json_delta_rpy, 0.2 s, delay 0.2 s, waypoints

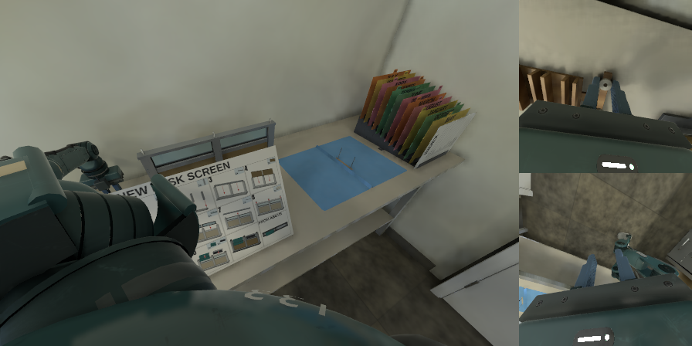R 276 -371 290, 0 0 -100, -96 -28 0, 34. L 93 787 19, 1 1 -100, 93 -37 1, 22. Base. Head 41 42. Camera 92 55 570, 56 49 -67, 66 -76 0

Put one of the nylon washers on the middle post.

{"right": {"position": {"x": -0.2, "y": -0.7, "z": -0.1}, "rotation": {"roll": 0.1, "pitch": 0.2, "yaw": 0.3}}, "left": {"position": {"x": 0.0, "y": 0.0, "z": 10.0}, "rotation": {"roll": -0.2, "pitch": 0.2, "yaw": -0.3}, "grip": 0.12}, "base": {"forward": -0.2, "left": 0.2, "turn_left": 0.0}}
